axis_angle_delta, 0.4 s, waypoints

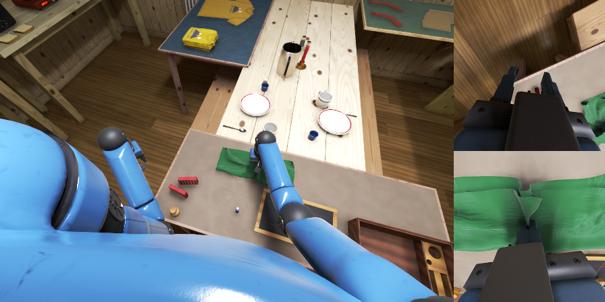R 539 2 28, 0 0 -100, 20 -98 0, 4. L 332 478 172, 12 15 -98, 82 -58 1, 50. Base. Camera 96 20 867, 49 15 -86, 29 -96 0

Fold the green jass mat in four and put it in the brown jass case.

right position: -0.5 0.5 6.5; rotation: 0.99 -0.10 -0.02 1.6; gripper: 0.5
left position: 0.0 0.0 0.0
base: 0.0 0.0 0.0
